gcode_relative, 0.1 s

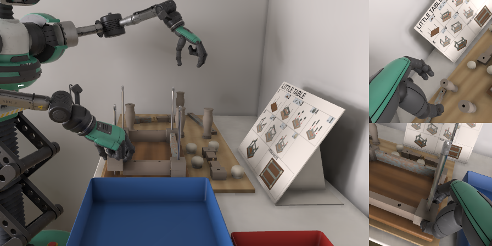R 547 -202 93, -10 44 -89, 94 34 6, 37, tips 14 22 125, 22 74 126, 4 73 126, -10 40 66, -21 39 60. L 636 268 307, 0 0 -100, -100 1 0, 60, tips 15 -9 125, 24 -84 125, 6 -84 125, -10 -41 66, -22 -39 60. Base. Camera 950 -1060 459, -23 93 -27, 97 25 4

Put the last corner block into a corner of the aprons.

T1 G91 G1 X0.5 Y0.3 Z-0.6 A0.0 B0.0 C0.0 S22.7
T1 M100 (thumb) -0.1 2.7 -0.4
T1 M100 (middle) 0.0 -2.4 -1.0
